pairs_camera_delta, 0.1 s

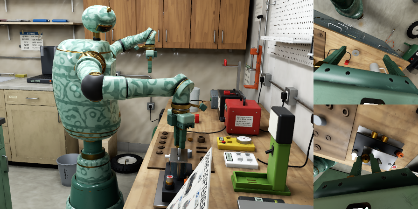R 83 142 1060, -1 97 23, 46 21 -86, 24. L -44 -219 1831, -1 97 24, -4 -24 97, 110. Base. Camera 542, 1 -97 -24

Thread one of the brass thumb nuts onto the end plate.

R: position x=+0 y=+3 z=+1 grip=-10 | L: position x=+0 y=+0 z=+0 | base forward=+0 left=+0 turn_left=+0.0
